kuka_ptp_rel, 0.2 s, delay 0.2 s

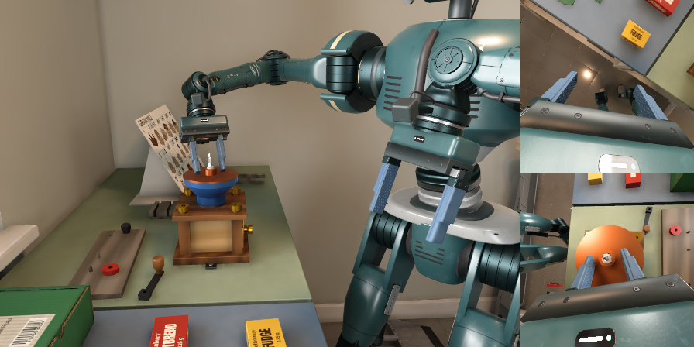R joints 88 108 -96 116 -61 66 -67, 319 -400 201, 24 52 -82, 91 -41 0, 48. L joints 89 40 -84 136 -105 90 75, 351 93 232, 30 -11 -95, -34 -94 0, 102. Torso joints 433. Base. Camera 845 333 444, -66 -70 -28, -73 68 0

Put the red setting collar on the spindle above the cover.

R: PTP_REL {A1 0.95, A2 0.19, A3 5.29, A4 0.83, A5 0.78, A6 4.23, A7 4.30}
